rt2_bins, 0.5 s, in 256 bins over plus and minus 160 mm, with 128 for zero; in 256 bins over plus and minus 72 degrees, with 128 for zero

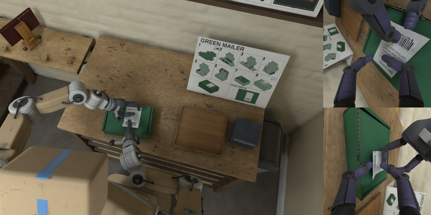R 393 42 960, 73 35 -59, 60 9 79, 16, tips 0 -18 147, 0 14 147. L 474 41 952, 26 -61 -75, -51 57 -64, 20, tips 0 19 145, 0 -18 147. Base. Camera 62 -215 2073, 38 11 -92, 28 -96 0

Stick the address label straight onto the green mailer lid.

0 119 117 142 141 140 121 229 128 127 128 128 128 128 128 128 128 128 128 128 172 128 127 128 128 128 128 128 128 128
